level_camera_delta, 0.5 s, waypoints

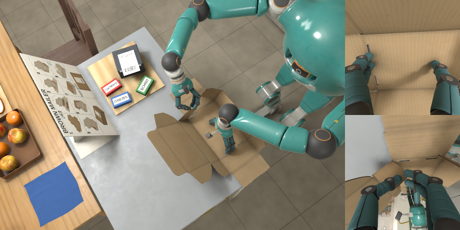R -20 1165 483, 28 86 -43, 84 0 55, 4, tips 0 -10 141, 12 10 143, -12 12 143. L 100 1220 369, -6 100 -4, -49 1 87, 125, tips 0 72 146, 12 -70 147, -12 -70 147. Base. Camera 2018, -8 93 36, 100 8 0

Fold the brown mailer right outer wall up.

R490487565485504496546t500476504i500523503m500522503 L501511499500501499485t500495501i500500500m500510502 B500500500
